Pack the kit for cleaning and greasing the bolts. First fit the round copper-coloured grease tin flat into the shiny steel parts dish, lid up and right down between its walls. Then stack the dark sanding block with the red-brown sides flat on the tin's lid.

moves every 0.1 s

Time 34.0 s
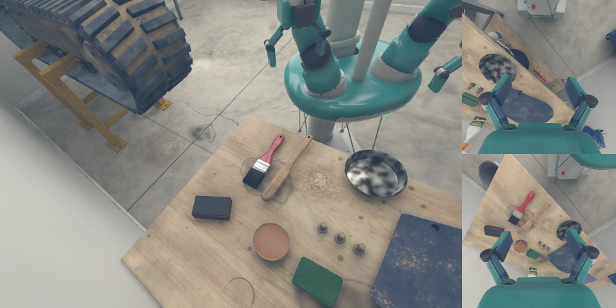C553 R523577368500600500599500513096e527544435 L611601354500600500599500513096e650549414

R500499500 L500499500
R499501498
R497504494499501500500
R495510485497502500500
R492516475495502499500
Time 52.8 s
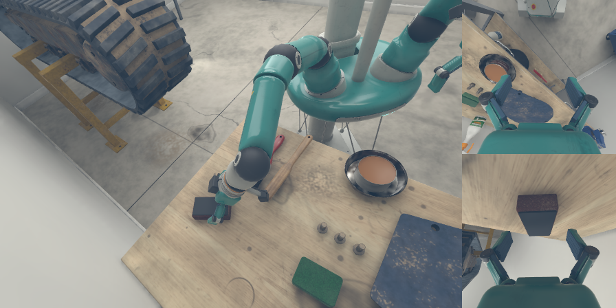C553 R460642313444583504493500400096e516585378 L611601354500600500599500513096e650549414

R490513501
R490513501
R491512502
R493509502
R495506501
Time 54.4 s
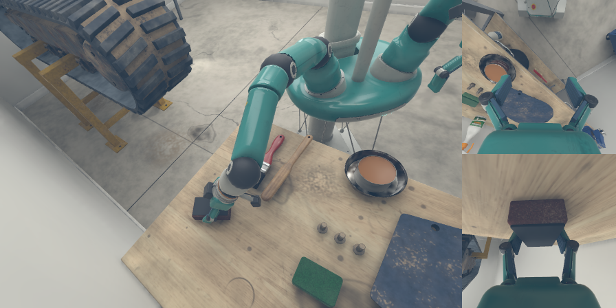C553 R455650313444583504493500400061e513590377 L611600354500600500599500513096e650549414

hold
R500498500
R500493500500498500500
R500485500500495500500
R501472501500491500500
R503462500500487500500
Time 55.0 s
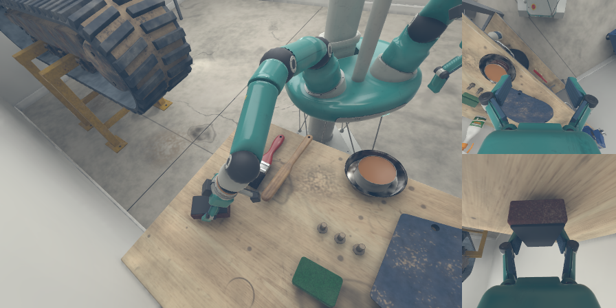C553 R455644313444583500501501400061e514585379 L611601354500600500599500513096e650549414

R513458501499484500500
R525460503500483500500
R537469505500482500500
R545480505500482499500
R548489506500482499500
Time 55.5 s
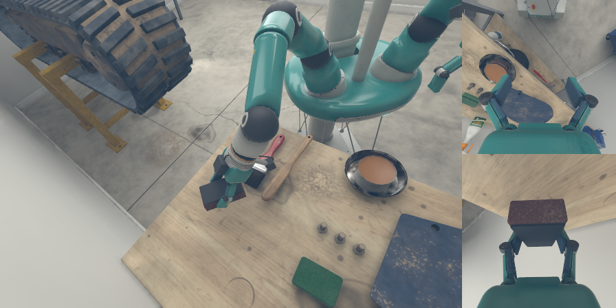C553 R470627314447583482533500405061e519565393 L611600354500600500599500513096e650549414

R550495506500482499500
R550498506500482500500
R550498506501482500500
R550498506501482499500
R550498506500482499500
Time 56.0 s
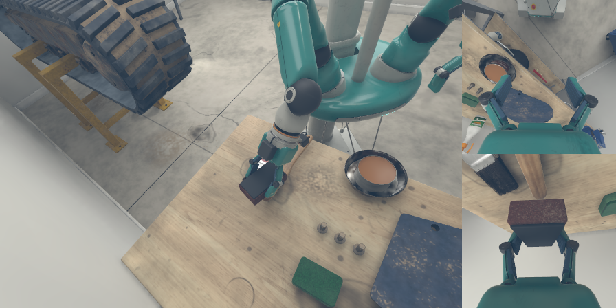C553 R497626317456583465563500422061e525553405 L611600354500600500599500513096e650549414

R550498507500482499500
R551498507500482499500
R551499506500482499500
R551499506501482500500
R550498506501481500500
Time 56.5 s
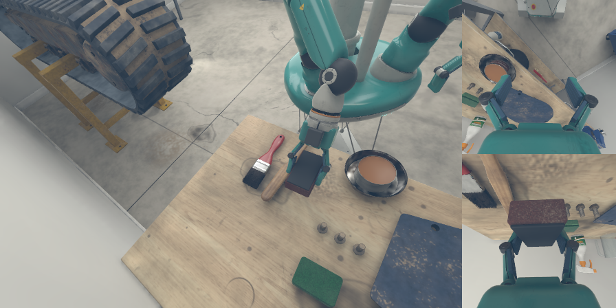C553 R525625320470583453585500447061e529548412 L611600354500600500599500513096e650549414

R550498506500481499500
R551498506500482499500
R551498506500482500500
R551498506500482500500
R550500506500482499500
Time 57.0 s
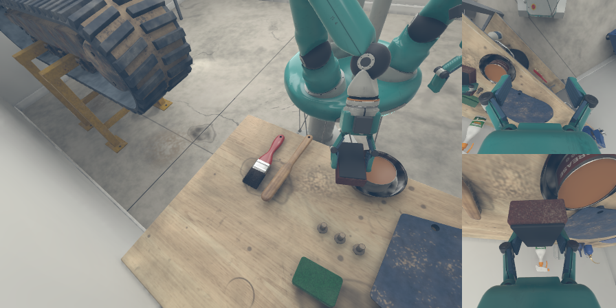C553 R553625323488583445598501480061e533546415 L611601354500600500599500513096e650549414

R546502506500483499500
R540504506500485499500
R527506504500490500500
R514507502500495500500
R506504501
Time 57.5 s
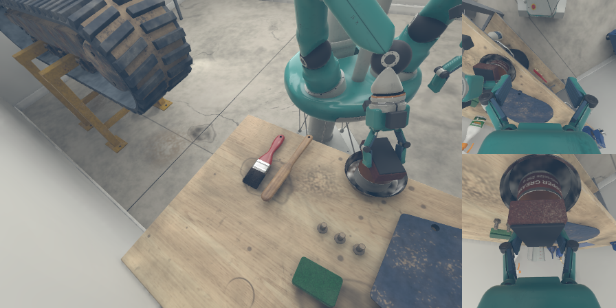C553 R571628325501583444600500502061e537546412 L611601354500600500599500513096e650549414

hold
hold
hold
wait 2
R499499500
hold
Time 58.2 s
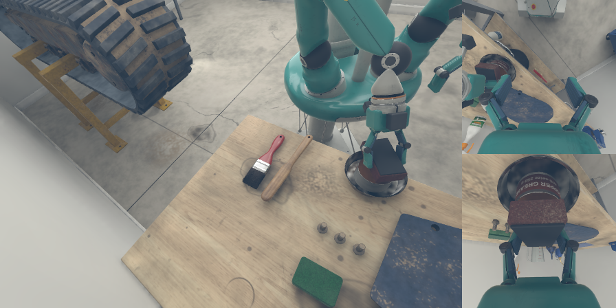C553 R571629325501583444600500502061e537546412 L611600354500600500599500513096e650549414

hold
R500498500
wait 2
R500504501
R500510501
R500512501
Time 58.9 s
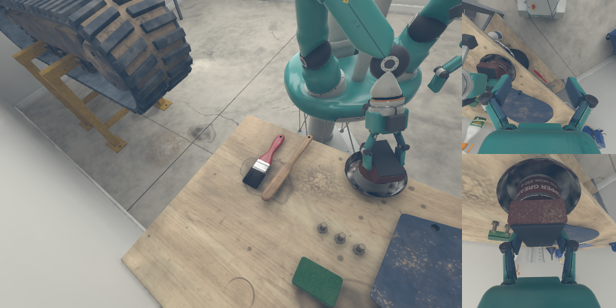C553 R571631325501583444600500502061e538547411 L611600354500600500599500513096e650549414

R500511501
R500509501
R500506501
R500502501
R500501501
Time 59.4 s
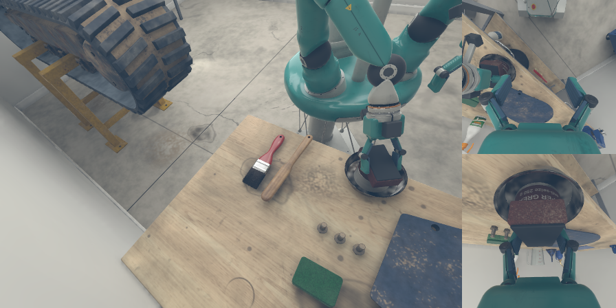C553 R571635325501583444600500502061e538547408 L611600354500600500599500513096e650549414

hold
hold
R500501501501500500535
hold
hold
hold
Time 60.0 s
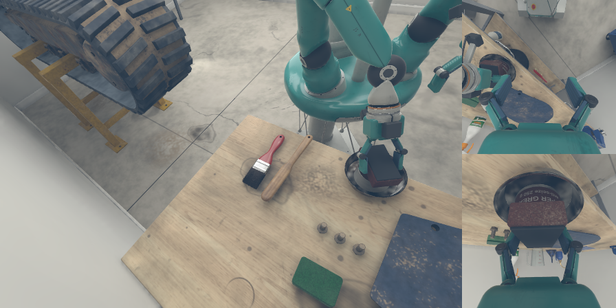C553 R571636325501583445600500502075e538547408 L611601354500600500599500513096e650549414

hold
hold
hold
hold
R500495500
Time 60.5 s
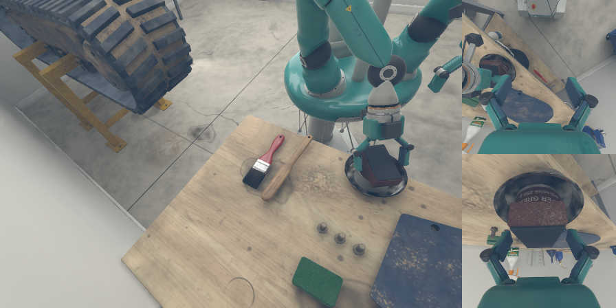C553 R571636325501583445600500502096e538547408 L611600354500600500599500513096e650549414

R500488500
R499477503
R499464507
R499457513
R499457521
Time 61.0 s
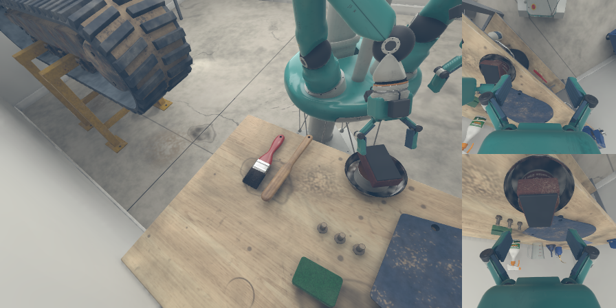C553 R571619329501583444600500502096e536545417 L611601354500600500599500513096e650549414

R500466522
R500477516
R500487508
hold
hold
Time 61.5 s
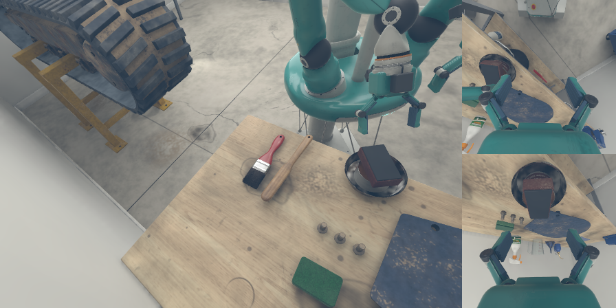C553 R571611335501583445600500502096e533543426 L611601354500600500599500513096e650549414

hold
hold
hold
hold
hold
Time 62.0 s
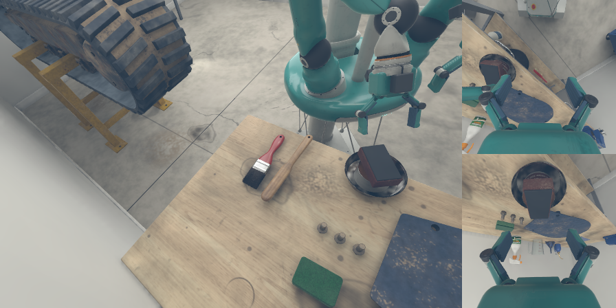C553 R571611335501583445600500502096e533543426 L611600354500600500599500513096e650549414

hold
hold
hold
hold
hold
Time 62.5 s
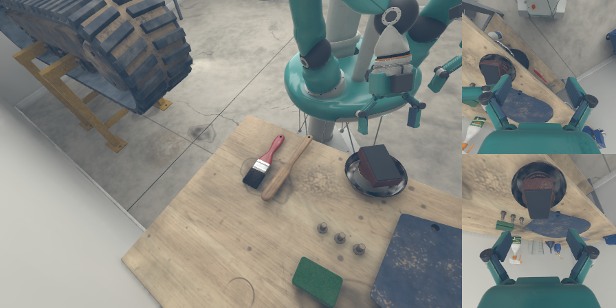C553 R571611335501583445600500502096e533543426 L611600354500600500599500513096e650549414

done
